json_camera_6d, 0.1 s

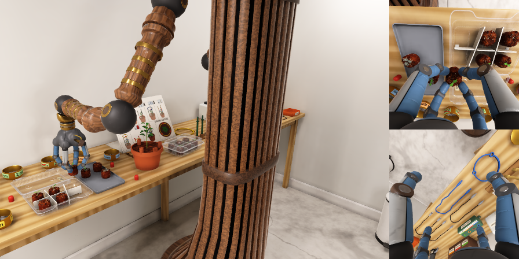R 449 -218 2027, -3 94 33, -68 -26 68, 195, tips 0 -110 179, 109 0 179, 0 109 179, -109 0 179. L -544 163 1302, -4 94 33, 5 34 -94, 38, tips 0 28 179, 30 0 179, 0 -29 179, -29 0 179. Base. Camera 702, 3 -94 -33
{"right": {"position": [0.449, -0.218, 2.027], "rotation": [-0.730, 0.205, -0.652, -0.683, -0.265, 0.681], "gripper": 0.195, "thumb": [0.000, -0.110, 0.179], "index": [0.109, 0.000, 0.179], "middle": [0.000, 0.109, 0.179], "ring": [-0.109, 0.000, 0.179]}, "left": {"position": [-0.544, 0.163, 1.302], "rotation": [0.998, 0.020, 0.060, 0.049, 0.336, -0.940], "gripper": 0.038, "thumb": [0.000, 0.028, 0.179], "index": [0.030, 0.000, 0.179], "middle": [0.000, -0.029, 0.179], "ring": [-0.029, 0.000, 0.179]}, "base": [0.000, 0.000, 0.000]}

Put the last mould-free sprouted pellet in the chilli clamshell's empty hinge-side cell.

{"right": {"position": [0.448, -0.218, 2.027], "rotation": [-0.730, 0.205, -0.652, -0.683, -0.264, 0.681], "gripper": 0.195, "thumb": [0.000, -0.110, 0.179], "index": [0.109, 0.000, 0.179], "middle": [0.000, 0.109, 0.179], "ring": [-0.109, 0.000, 0.179]}, "left": {"position": [-0.544, 0.181, 1.272], "rotation": [0.999, 0.021, 0.032, 0.023, 0.332, -0.943], "gripper": 0.023, "thumb": [0.000, 0.024, 0.177], "index": [0.023, 0.000, 0.176], "middle": [0.000, -0.023, 0.177], "ring": [-0.023, 0.000, 0.176]}, "base": [0.000, 0.000, 0.000]}
